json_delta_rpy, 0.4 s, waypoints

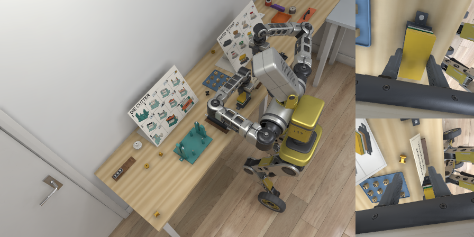R 323 -311 212, 0 0 -100, -99 12 0, 49. L 322 -112 71, 0 0 -100, -99 12 0, 43. Base. Camera -162 883 1576, 42 -37 -83, -83 -53 -18

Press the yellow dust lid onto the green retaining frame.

{"left": {"position": {"x": 0.4, "y": 0.0, "z": -8.8}, "grip": 0.30}, "base": {"forward": 0.1, "left": 0.1, "turn_left": 0.0}}
